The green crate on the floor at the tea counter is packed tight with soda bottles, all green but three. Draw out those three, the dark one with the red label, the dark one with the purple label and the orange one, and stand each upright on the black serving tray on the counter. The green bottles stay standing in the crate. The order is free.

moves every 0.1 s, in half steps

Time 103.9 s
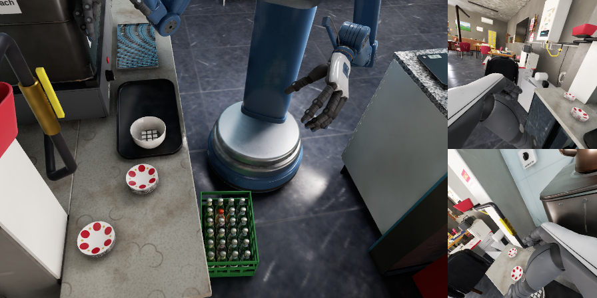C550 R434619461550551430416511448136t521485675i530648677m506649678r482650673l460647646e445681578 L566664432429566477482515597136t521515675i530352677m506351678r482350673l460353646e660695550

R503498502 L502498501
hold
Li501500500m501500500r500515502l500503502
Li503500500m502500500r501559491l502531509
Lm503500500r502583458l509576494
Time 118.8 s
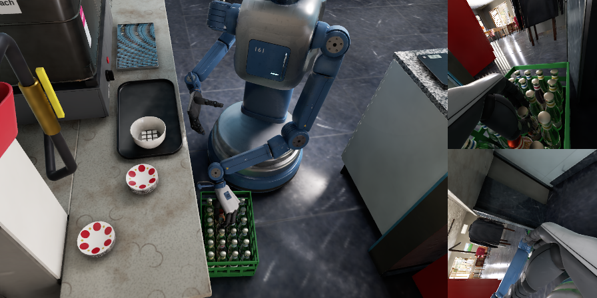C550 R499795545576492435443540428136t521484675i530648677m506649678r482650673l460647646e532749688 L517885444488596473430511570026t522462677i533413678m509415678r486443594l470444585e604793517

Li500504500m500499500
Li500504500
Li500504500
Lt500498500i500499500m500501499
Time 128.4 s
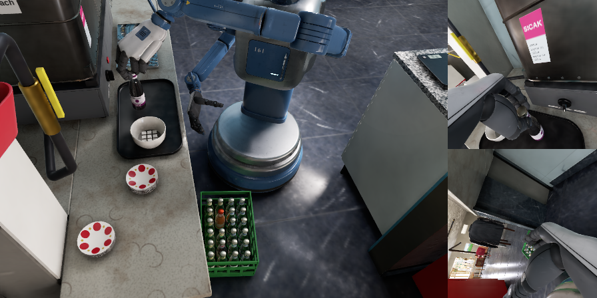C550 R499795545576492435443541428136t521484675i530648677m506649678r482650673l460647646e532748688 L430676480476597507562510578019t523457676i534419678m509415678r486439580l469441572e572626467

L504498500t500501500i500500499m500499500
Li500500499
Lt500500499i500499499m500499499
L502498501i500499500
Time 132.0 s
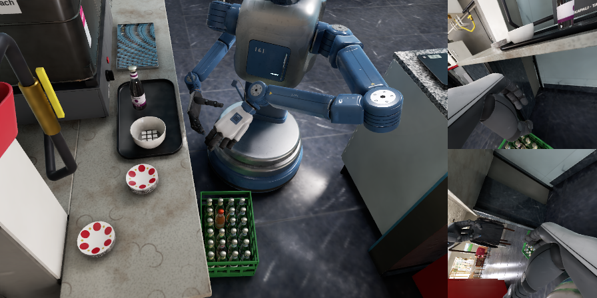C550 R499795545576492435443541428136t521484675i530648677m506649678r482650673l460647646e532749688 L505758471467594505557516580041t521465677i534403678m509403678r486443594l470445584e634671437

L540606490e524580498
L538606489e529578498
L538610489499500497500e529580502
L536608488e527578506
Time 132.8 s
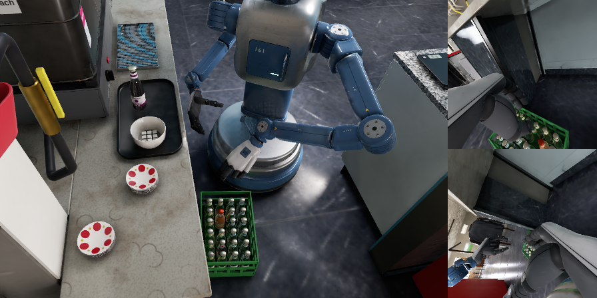C550 R499795545576492435443540428136t521484675i530648677m506649678r482650673l460647646e532748688 L520804465471596505557513581041t521465677i534403678m509403678r486443594l470445584e644702439

L523610483499498493500e494560510
L514610483500498491500e483556509
L509610480500498488500e472554509
L504610481499498490500e470560513
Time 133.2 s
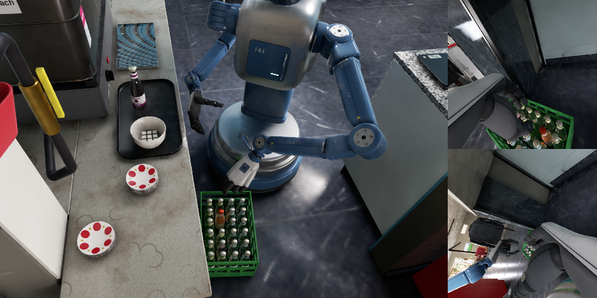C550 R499795545576492435443541428136t521484675i530648677m506649678r482650673l460647646e532749688 L523828461478597505557509582041t521465677i534403678m509403678r486443594l470445584e642713441

L503610486498498492500e488584525
L501612489499498493500
L502612492498498495500
L501612494e479576529
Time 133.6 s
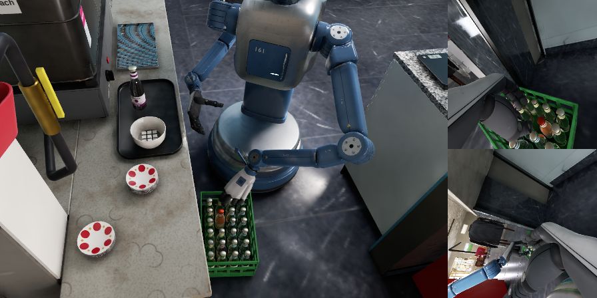C550 R499795545576492435443541428136t521484675i530649677m506649678r482650673l460647646e532748688 L523852459483598505557506582041t521465677i534403678m509403678r486443594l470445584e638730446

L502606497498498499500e479568529
L500594500e480562530
L500572500e485550526
L500548500
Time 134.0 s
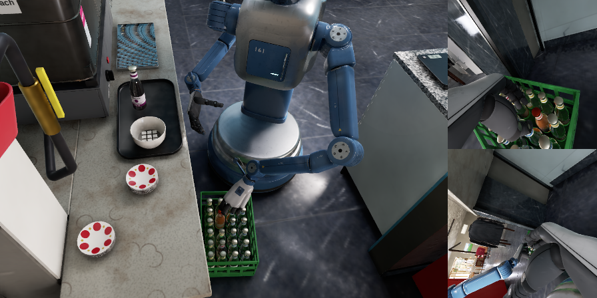C550 R499795545576492435443541428136t521484675i530649677m506649678r482650673l460647646e532748688 L523871458483598505557505582041t521465677i534403678m509403678r486443594l470445584e634742451

L498524499
hold
hold
hold
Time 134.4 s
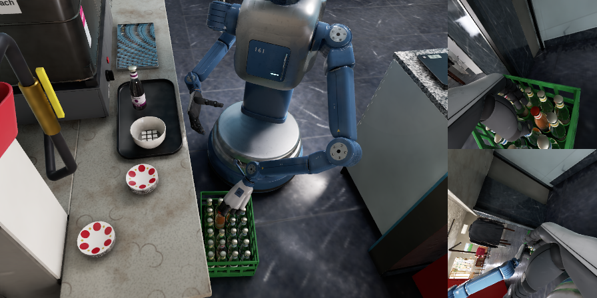C550 R499795545576492435443541428136t521484675i530648677m506649678r482650673l460647646e532749688 L523873458483598505556506582041t521465677i534403678m509403678r486443594l470445584e633745453

hold
hold
hold
L497498501
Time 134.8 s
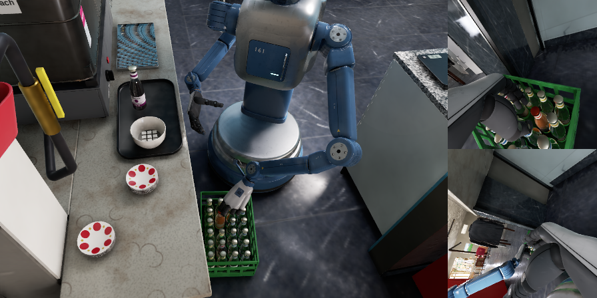C550 R499795545576492435443541428136t521484675i530649677m506649678r482650673l460647646e532749688 L523873458483598504556506582041t521465677i534403678m509403678r486443594l470445584e633745453

hold
hold
hold
L496504500
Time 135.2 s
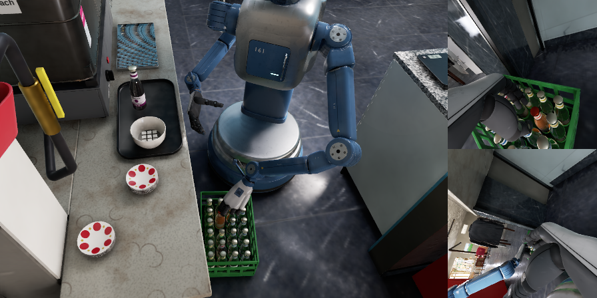C550 R499795545576492435443541428136t521484675i530649677m506649678r482650673l460647646e532749688 L523873458483598504556506582041t521465677i534403678m509403678r486443594l470445584e633745453

L488512500
L478522502
L473530503e465522513
L476538502e465526517
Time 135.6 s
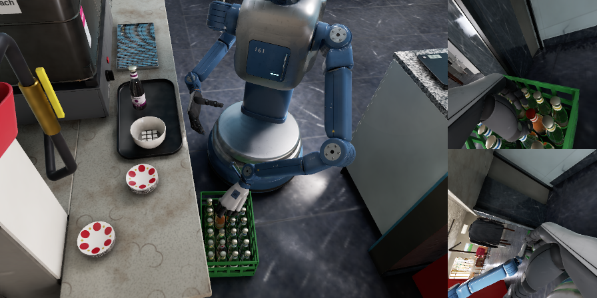C550 R499795545576492435443541428136t521484675i530648677m506649678r482650673l460647646e532749688 L519878458483598505556506582041t521465677i534403678m509403678r486443594l470445584e629748455

L483542502t500497500m500502500e473528519
L493538501t500494500i500503500m500505500e484528521
L499532502e490524517
L502524501t500495500i500504500m500505500
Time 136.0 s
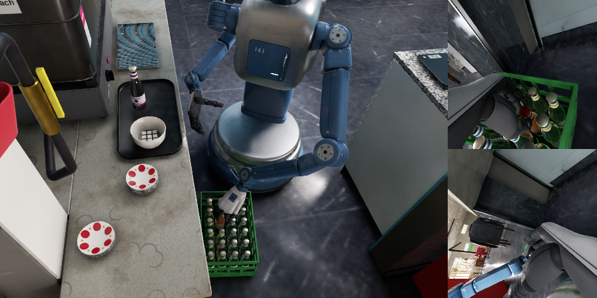C550 R499795545576492436443541428136t521484675i530648677m506649678r482650673l460647646e532748688 L517886459483598505557505582033t521460677i534405678m509407678r486443594l470445584e624753458

L503516499t500495500i500504500m500505500
L500506500m500505500
Lt500501500i500504501m500501500
hold
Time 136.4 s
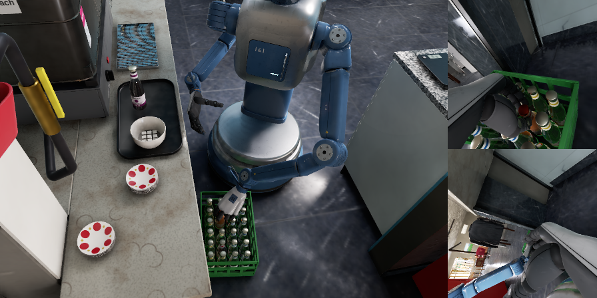C550 R499795545576492435443541428136t521484675i530648677m506649678r482650673l460647646e532749688 L517888458483598504556506582027t522458677i534409679m509411678r486443594l470445584e624755460

Lt500498500i499500500m500501500
Lt501483496i499505498m499508498r500500498l500500498
Lt502472491i498511496m499513495r500500496l501500496
Lt503471490i498513496m499514494r500500496
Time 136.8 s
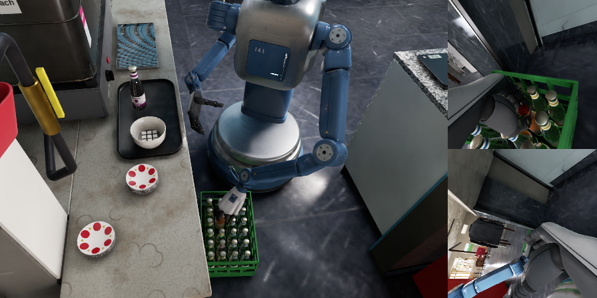C550 R499795545576492435443541428136t521484675i530648677m506649678r482650673l460647646e532749688 L517888459483598504556506582023t522455677i533410678m509412678r486443592l470445582e624755460

Lt502471490i498514496m499514494r500500496l501499496
Lt502470490m499515494r500500496l501499496
L501490498t502470489i498515495r500500496
L501480498t503469489r499499496l500499497
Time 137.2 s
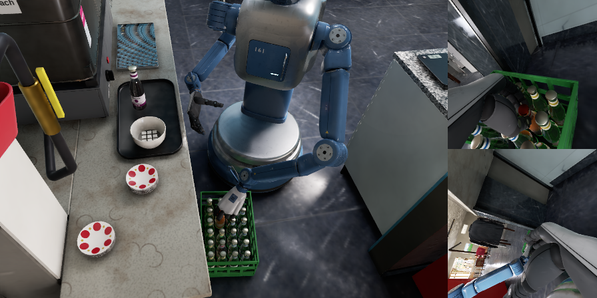C550 R499795545576492435443541428136t521484675i530649677m506649678r482650673l460647646e532749688 L517888459483598504556506582022t521455676i534410678m508412678r487443586l471444577e624755460

L498464499t503467488i498516495m500516493r499499496l500499497
L500450500t504463486i497518494m500518492r500499496l500499497e508468477
L500426500t504462484i497519493m499519491r500499497l500499497e512452467
L498406499m499519491r500498498e515442462
